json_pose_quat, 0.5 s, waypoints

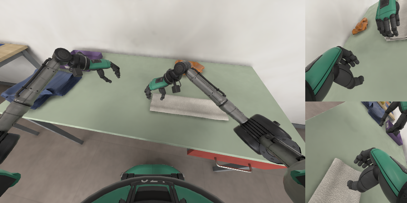R 494 -16 849, 0 0 -100, 17 99 0, 52, tips 15 13 124, 21 80 125, 4 80 125, -12 81 122, -28 83 109. L 575 215 919, 14 -21 -97, -56 79 -25, 36, tips 15 -21 124, 21 -72 126, 4 -72 125, -13 -72 122, -28 -75 109. Base. Head 0 46. Camera 133 0 1289, 60 0 -80, 0 -100 0
{"right": {"position": [0.494, -0.016, 0.849], "rotation": [0.001, -0.084, -0.996, -0.002], "gripper": 0.052, "thumb": [0.015, 0.013, 0.124], "index": [0.021, 0.080, 0.125], "middle": [0.004, 0.080, 0.125], "ring": [-0.012, 0.081, 0.122], "little": [-0.028, 0.083, 0.109]}, "left": {"position": [0.575, 0.215, 0.919], "rotation": [0.034, -0.298, 0.946, -0.121], "gripper": 0.036, "thumb": [0.015, -0.021, 0.124], "index": [0.021, -0.072, 0.126], "middle": [0.004, -0.072, 0.125], "ring": [-0.013, -0.072, 0.122], "little": [-0.028, -0.075, 0.109]}, "base": [0.000, 0.000, 0.000], "head": [0.000, 0.798]}

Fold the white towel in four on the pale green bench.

{"right": {"position": [0.495, -0.033, 0.890], "rotation": [0.001, -0.153, -0.988, -0.001], "gripper": 0.039, "thumb": [0.014, 0.018, 0.124], "index": [0.021, 0.075, 0.126], "middle": [0.004, 0.074, 0.125], "ring": [-0.012, 0.074, 0.122], "little": [-0.028, 0.076, 0.109]}, "left": {"position": [0.574, 0.205, 0.918], "rotation": [0.032, -0.325, 0.939, -0.106], "gripper": 0.020, "thumb": [0.016, -0.035, 0.122], "index": [0.021, -0.064, 0.124], "middle": [0.004, -0.068, 0.124], "ring": [-0.013, -0.070, 0.122], "little": [-0.028, -0.073, 0.109]}}
